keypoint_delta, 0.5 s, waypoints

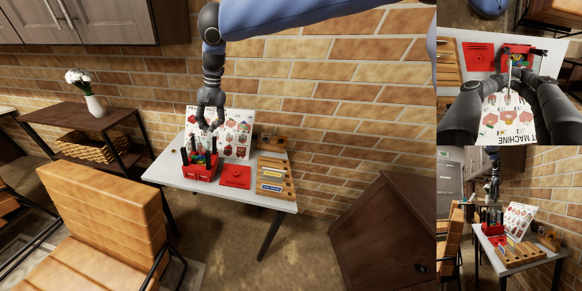R -40 319 553, -10 100 1, -97 -10 23, 0, tips 0 -10 176, 15 10 178, -15 10 178. Base. Head 4 37. Camera 585, 0 60 80, 100 1 0

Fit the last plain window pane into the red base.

R500545500504500499495499501t500508497i500493497m500493497 B500500500
